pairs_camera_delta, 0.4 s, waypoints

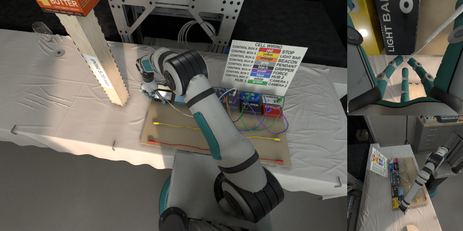R -132 -131 991, 3 47 88, -89 41 -19, 97, tips 0 -118 127, 112 -37 129, 6 11 148, -23 31 147, -10 -6 147. Base. Camera 869, 0 -47 -88

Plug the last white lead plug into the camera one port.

position x=+1 y=+0 z=+0 rotation rx=-0.1 ry=+0.0 rz=+0.0 grip=-15 thumb thumb_x=+0 thumb_y=+0 thumb_z=+0 index index_x=+0 index_y=+0 index_z=+0 middle middle_x=-8 middle_y=-12 middle_z=-8 ring ring_x=+4 ring_y=-5 ring_z=+1 little little_x=+11 little_y=+7 little_z=-7 | base forward=+0 left=+0 turn_left=+0.0
